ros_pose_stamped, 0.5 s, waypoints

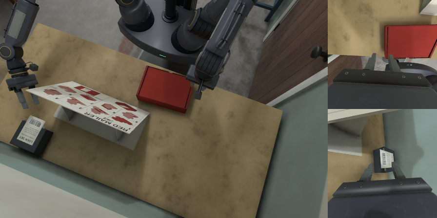R 697 -318 115, 67 56 -50, 57 5 82, 54. L 331 295 186, -4 -2 -100, 6 -100 2, 36. Base. Camera 689 309 1049, -23 -11 -97, -44 90 1
right_pose: {position: {x: 0.6969, y: -0.3176, z: 0.1148}, orientation: {x: 0.492, y: 0.711, z: 0.484, w: 0.133}}
right_gripper: {position: 0.0539}
left_pose: {position: {x: 0.3306, y: 0.2951, z: 0.1858}, orientation: {x: 0.999, y: 0.030, z: -0.019, w: 0.009}}
left_gripper: {position: 0.0359}
base: {forward: 0.0000, left: 0.0000, turn_left: 0.000}

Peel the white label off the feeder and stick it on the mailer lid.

right_pose: {position: {x: 0.6972, y: -0.3178, z: 0.1145}, orientation: {x: 0.494, y: 0.711, z: 0.483, w: 0.131}}
left_pose: {position: {x: 0.3216, y: 0.2996, z: 0.1858}, orientation: {x: 1.000, y: 0.001, z: 0.001, w: -0.001}}
base: {forward: 0.0000, left: -0.0001, turn_left: 0.000}
